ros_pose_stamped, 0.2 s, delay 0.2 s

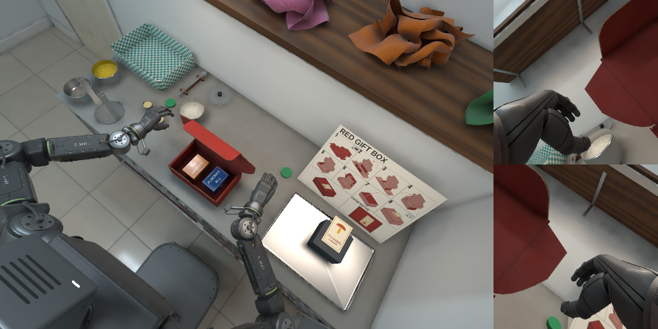R 576 -123 156, 70 14 -70, 71 0 71, 36, tips 13 15 105, 18 64 106, 3 63 105, -11 64 102, -23 66 92. L 576 320 156, 70 -14 -70, -71 0 -71, 36, tips 13 -15 104, 18 -63 105, 3 -64 106, -10 -64 102, -23 -66 92. Base. Camera 257 -178 967, 38 16 -91, 55 -83 8
right_pose: {position: {x: 0.5762, y: -0.1227, z: 0.1555}, orientation: {x: 0.633, y: 0.670, z: 0.316, w: 0.225}}
right_gripper: {position: 0.0356}
right_thumb: {thumb_x: 0.0125, thumb_y: 0.0151, thumb_z: 0.1049}
right_index: {index_x: 0.0177, index_y: 0.0636, index_z: 0.1058}
right_middle: {middle_x: 0.0031, middle_y: 0.0629, middle_z: 0.1050}
right_ring: {ring_x: -0.0106, ring_y: 0.0637, ring_z: 0.1022}
right_little: {little_x: -0.0231, little_y: 0.0657, little_z: 0.0917}
left_pose: {position: {x: 0.5757, y: 0.3198, z: 0.1557}, orientation: {x: -0.633, y: 0.670, z: -0.316, w: 0.225}}
left_gripper: {position: 0.0357}
left_thumb: {thumb_x: 0.0126, thumb_y: -0.0153, thumb_z: 0.1043}
left_index: {index_x: 0.0180, index_y: -0.0634, index_z: 0.1050}
left_middle: {middle_x: 0.0031, middle_y: -0.0637, middle_z: 0.1056}
left_ring: {ring_x: -0.0101, ring_y: -0.0641, ring_z: 0.1021}
left_little: {little_x: -0.0235, little_y: -0.0658, little_z: 0.0919}
base: {forward: 0.0000, left: 0.0000, turn_left: 0.000}

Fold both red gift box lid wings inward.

right_pose: {position: {x: 0.5786, y: -0.0922, z: 0.1453}, orientation: {x: 0.647, y: 0.657, z: 0.310, w: 0.231}}
right_thumb: {thumb_x: 0.0124, thumb_y: 0.0152, thumb_z: 0.1049}
right_middle: {middle_x: 0.0030, middle_y: 0.0626, middle_z: 0.1052}
right_ring: {ring_x: -0.0106, ring_y: 0.0636, ring_z: 0.1019}
right_little: {little_x: -0.0232, little_y: 0.0665, little_z: 0.0914}
left_pose: {position: {x: 0.5965, y: 0.2927, z: 0.1454}, orientation: {x: -0.620, y: 0.682, z: -0.321, w: 0.218}}
left_gripper: {position: 0.0361}
left_thumb: {thumb_x: 0.0125, thumb_y: -0.0157, thumb_z: 0.1049}
left_index: {index_x: 0.0180, index_y: -0.0633, index_z: 0.1050}
left_middle: {middle_x: 0.0031, middle_y: -0.0638, middle_z: 0.1056}
left_ring: {ring_x: -0.0102, ring_y: -0.0640, ring_z: 0.1020}
left_little: {little_x: -0.0236, little_y: -0.0658, little_z: 0.0919}
base: {forward: 0.0000, left: 0.0001, turn_left: 0.000}
